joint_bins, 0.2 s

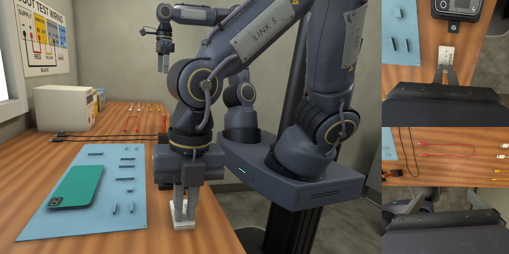R joints -5 -1 -13 91 -20 88 -8, 362 -360 1070, 0 0 -100, 0 -100 0, 110. L joints -10 28 -22 104 -13 47 84, 444 281 842, -1 0 -100, -99 10 1, 11. Torso joints 437. Camera 550 571 1085, -33 -90 -27, -94 32 7

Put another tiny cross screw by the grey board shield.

128 128 128 128 128 128 128 255 128 128 128 128 128 127 129 29 128
